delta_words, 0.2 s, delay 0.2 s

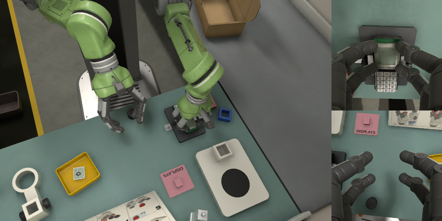R -70 618 307, 28 83 -49, -86 0 -50, 36, tips 18 -26 147, 18 26 147, -18 26 147, -18 -26 147. L 111 739 368, 1 100 0, -91 1 -41, 22, tips 18 18 145, 18 -20 146, -18 -20 146, -18 21 146. Base. Camera 792, 4 88 48, 100 -5 0

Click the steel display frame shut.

R right 1 down 1 near 2 tipaway 0t500500500i500500500m500500500r500500500 L right 1 up 2 near 1 tipaway 0 close 15t500477489i500537479m500536481r500463480 B500500500
